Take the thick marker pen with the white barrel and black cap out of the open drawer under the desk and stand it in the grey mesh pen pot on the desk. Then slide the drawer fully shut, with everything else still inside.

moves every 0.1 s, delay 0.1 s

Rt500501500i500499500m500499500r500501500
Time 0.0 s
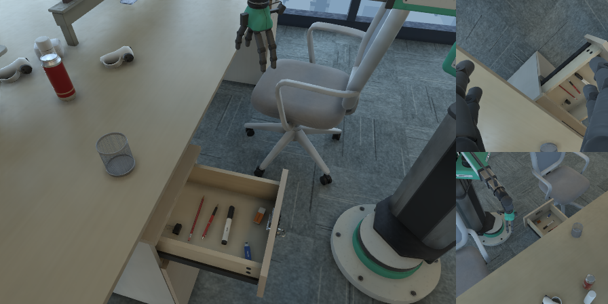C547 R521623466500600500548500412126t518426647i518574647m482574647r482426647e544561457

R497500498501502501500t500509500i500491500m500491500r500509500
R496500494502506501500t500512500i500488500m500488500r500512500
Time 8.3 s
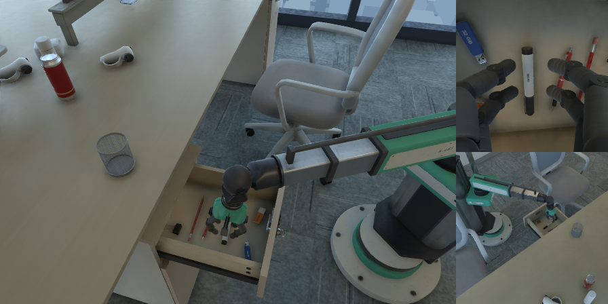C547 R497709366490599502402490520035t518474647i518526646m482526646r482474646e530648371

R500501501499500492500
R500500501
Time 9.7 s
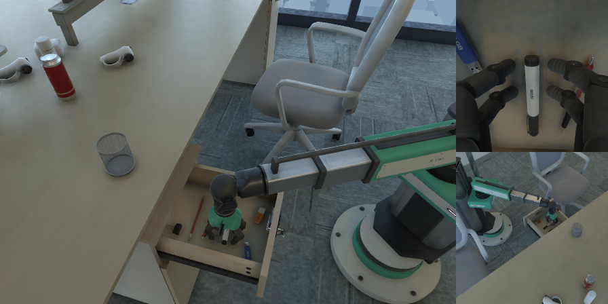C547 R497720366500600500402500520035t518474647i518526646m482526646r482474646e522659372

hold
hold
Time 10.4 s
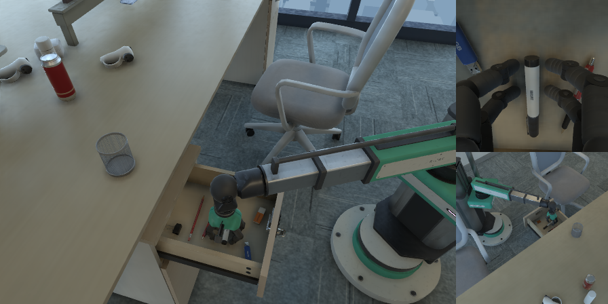C547 R497720366500600500402500520023t518482647i518521647m482521647r482479647e522659372

Ri500496499m500496499r500504499
Rt500507497i500489496m500490496r500510496
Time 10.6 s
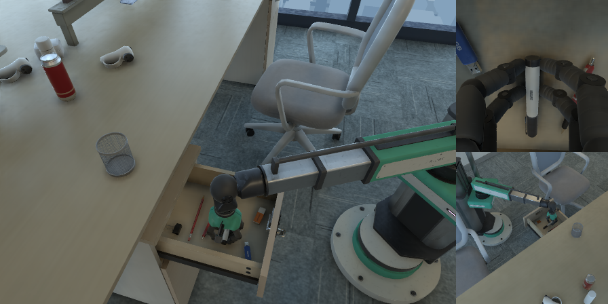C547 R497720366500600500402500520014t518486647i518516647m482515647r482485647e522659372

Rt500512495i500482493m500483493r500517493
Rt500514494i500480491m500481492r500519492
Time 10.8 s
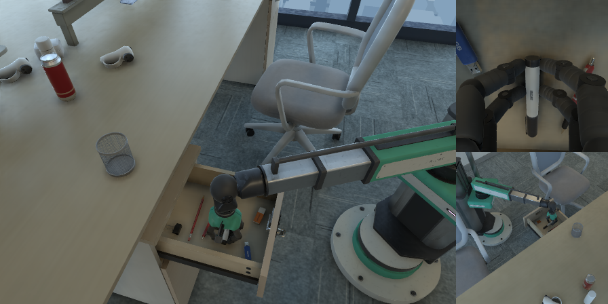C547 R497720366500600500402500520013t518486647i518515647m482515647r482485647e522659372

R500500500500500501500m500482492r500518492
R501500499500500503500
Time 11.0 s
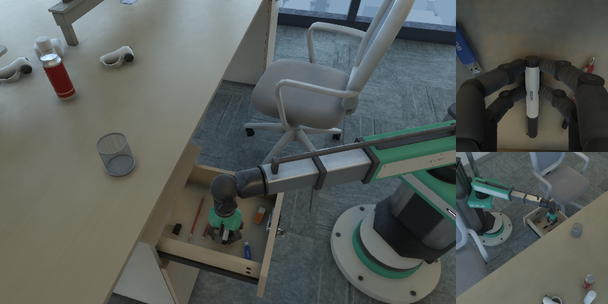C547 R497720366500600500402500520011t518487646i518515647m482514646r482486646e522659372

R502499499501500507500
R501497499502500513500
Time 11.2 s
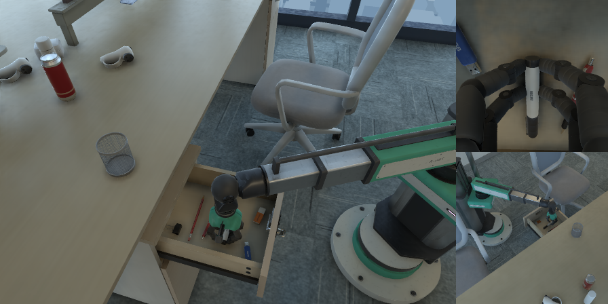C547 R497720366498600500402498520011t518487646i518514646m482514646r482486646e523659372

R502495500503500517500
R504492501504500520500
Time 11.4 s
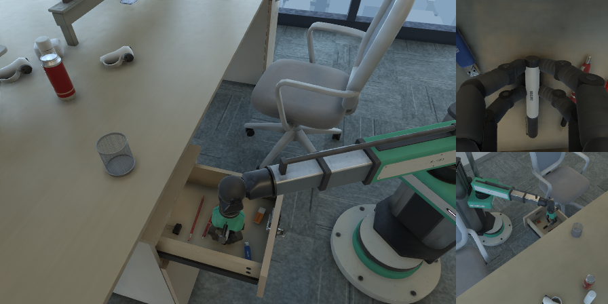C547 R497720366489599502403488520011t518487646i518514646m482514646r482486646e528659371

R504488500504500522500
R503483499504500523500
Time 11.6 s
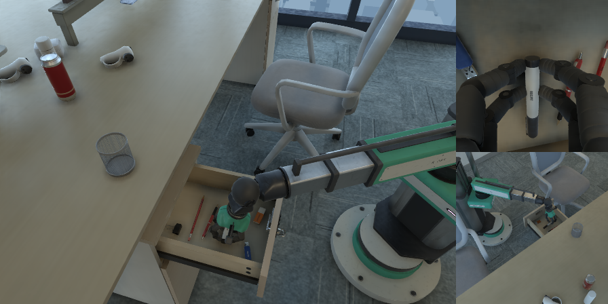C547 R497718366474596505405474519011t518487646i518514646m482514646r482486646e537659370

R502478500504500523500
R503476500504500522500
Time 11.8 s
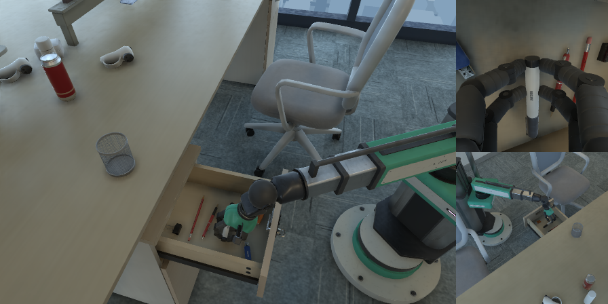C547 R498714366458590508412457518011t518487646i518514646m482514646r482486646e547659368

R504477499503500519500
R502483499502500514500
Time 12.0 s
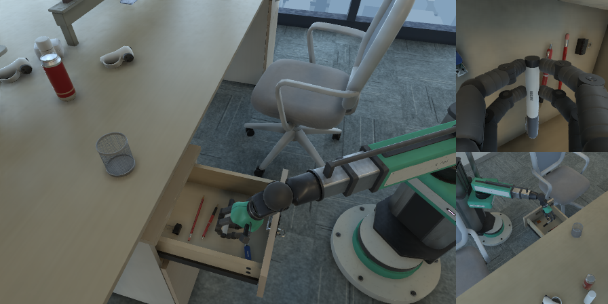C547 R498709366443582511420442516011t518487646i518514646m482514646r482486646e556659367

R501490498501499508500
hold
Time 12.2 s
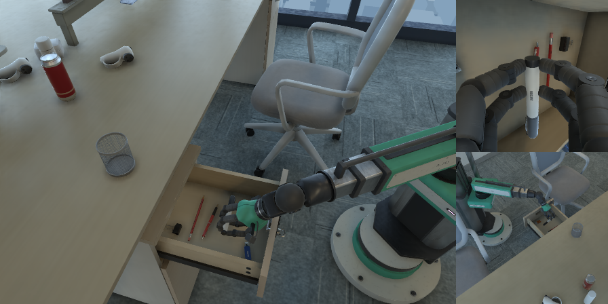C547 R498704366435575513427433515011t518487646i518514646m482514646r482486646e562659367

R500499501501500501500
hold
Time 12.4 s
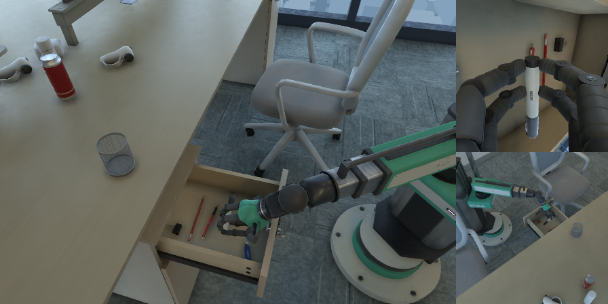C547 R498703366433573512428432514011t518487646i518514646m482514646r482486646e563659367

hold
hold
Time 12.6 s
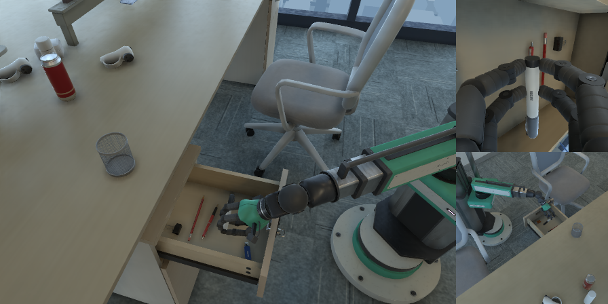C547 R498703366433573513429431514011t518487646i518514646m482514646r482486646e563659367

hold
R500498500
R500492500e500493500
R500486500e500486500
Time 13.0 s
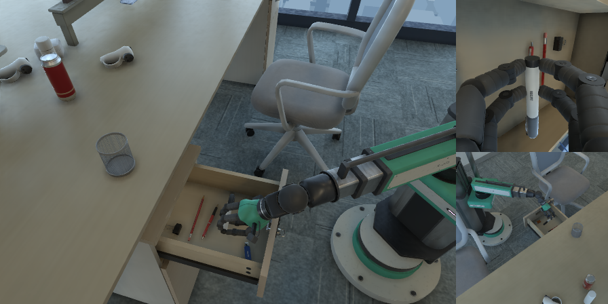C547 R498703366432573513429431514011t518487646i518514646m482514646r482486646e563658367

R500480500e501482500
R500476500e502479500
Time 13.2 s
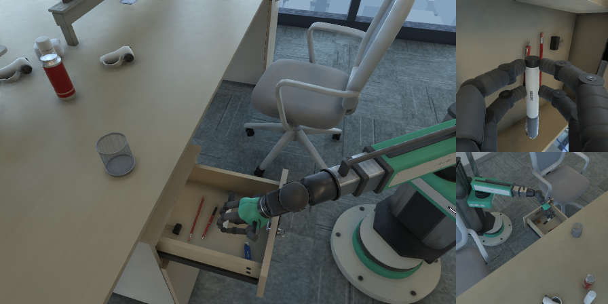C547 R498700366432572513429431514011t518487646i518514646m482514646r482486646e563655367

R500472500e504478500
R500472500e503479500
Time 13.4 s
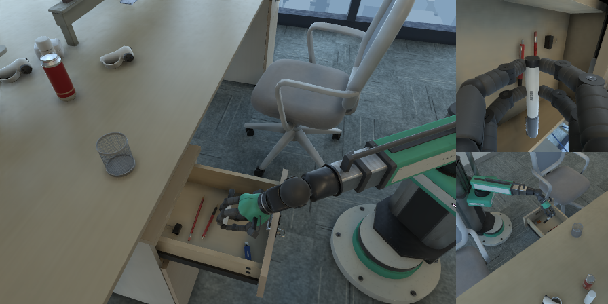C547 R498695366432572513429431514011t518487646i518514646m482514646r482486646e563650367

R500475500e501479500
R500475500e501479500
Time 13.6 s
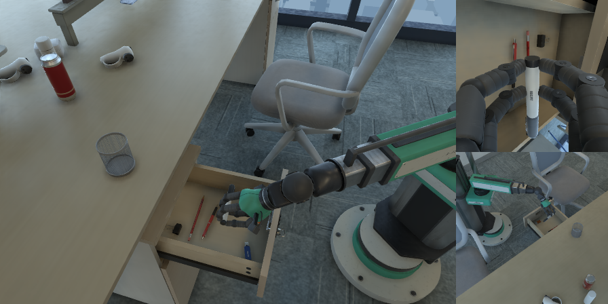C547 R498689366431571513430430513011t518487646i518514646m482514646r482486646e564645367

R500475500e501479500
R500474500e501479500
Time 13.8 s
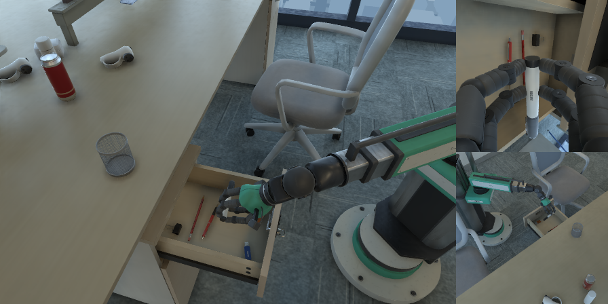C547 R498684366431571513430430513011t518487646i518514646m482514646r482486646e564640366

R500475500e501479500
R500475500e501479500
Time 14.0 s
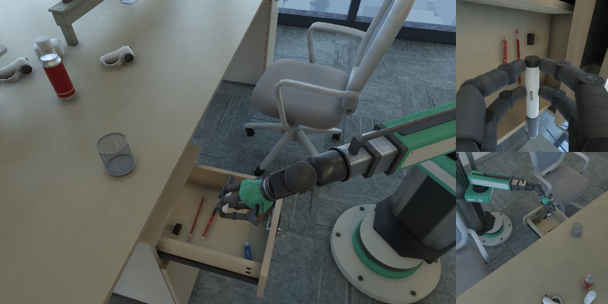C547 R498679366431571514430430513011t518487646i518514646m482514646r482486646e564635366

R500475500e501479500
R500475500e501479500
